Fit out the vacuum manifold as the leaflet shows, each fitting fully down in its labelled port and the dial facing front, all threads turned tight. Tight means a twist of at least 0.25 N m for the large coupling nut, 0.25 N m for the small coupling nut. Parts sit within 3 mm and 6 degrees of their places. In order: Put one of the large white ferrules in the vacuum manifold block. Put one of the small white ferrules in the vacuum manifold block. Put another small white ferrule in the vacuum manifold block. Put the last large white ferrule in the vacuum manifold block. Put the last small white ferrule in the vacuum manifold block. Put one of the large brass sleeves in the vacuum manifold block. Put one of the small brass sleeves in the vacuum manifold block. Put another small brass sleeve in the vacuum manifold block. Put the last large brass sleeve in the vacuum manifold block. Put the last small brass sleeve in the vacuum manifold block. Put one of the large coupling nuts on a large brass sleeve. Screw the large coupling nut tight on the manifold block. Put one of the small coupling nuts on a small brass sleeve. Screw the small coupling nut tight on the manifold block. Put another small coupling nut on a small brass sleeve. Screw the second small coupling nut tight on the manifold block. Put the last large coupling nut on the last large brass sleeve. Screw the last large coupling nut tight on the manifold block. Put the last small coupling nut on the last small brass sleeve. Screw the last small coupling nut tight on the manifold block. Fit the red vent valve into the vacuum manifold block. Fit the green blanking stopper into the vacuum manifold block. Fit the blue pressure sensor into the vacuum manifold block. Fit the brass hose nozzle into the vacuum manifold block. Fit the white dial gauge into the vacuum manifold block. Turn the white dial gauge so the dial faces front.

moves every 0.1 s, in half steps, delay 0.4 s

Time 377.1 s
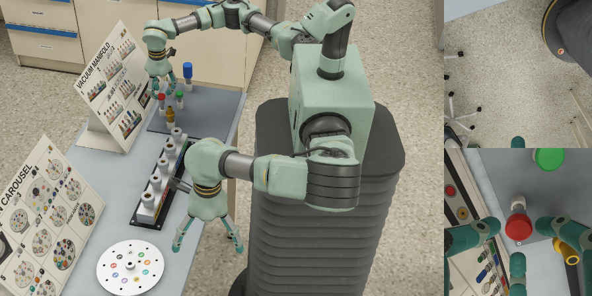C543 R446808657500600500549500413039t500473646i524514647m476514646e513740678 L492758460500600500501500600142t500582647i571459647m429459647e547676422

R502500500t500506498i491495496m509495496
Rt500512495i483490492m516491492
Rt500516493i480489489m519489490
Ri482490490
Rt500514494i483491491m517491492
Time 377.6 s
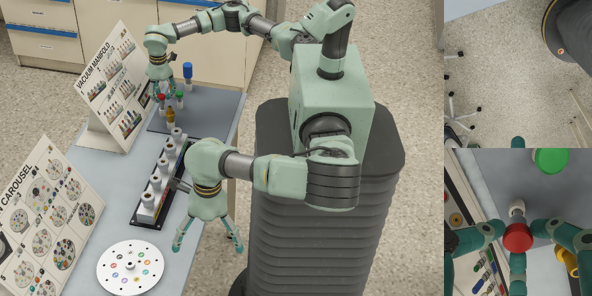C543 R446812657500600499549499413028t500478646i519511647m481511646e513743678 L492758460500600500501500600142t500582647i571459647m429459647e547676422

Rt500513494i484491491m515491492
R502494498t500511495i486491493m514492493
R502480498i487492493
R502458498500498500500m513492493
R502428498500492500500m512492494
R503406492500482500500t500510496i487493494
R505394478500472500500
R505396460500464500500
